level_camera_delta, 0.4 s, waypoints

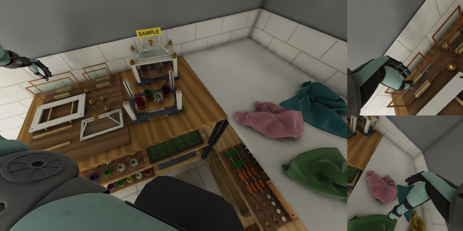R 400 206 146, 0 100 0, 14 0 99, 81, tips 13 -10 103, 18 89 104, 3 90 105. L -638 345 481, 0 100 -2, 26 -2 -96, 14, tips 13 -26 105, 20 -52 106, 5 -53 105. Base. Head 20 47. Camera 493, -5 83 55, 100 6 0

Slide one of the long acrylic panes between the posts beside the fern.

R500500500500500500500t500500500i500500500 L469506500500490499499t500500500i500500500m500500500 B500500500 E499500
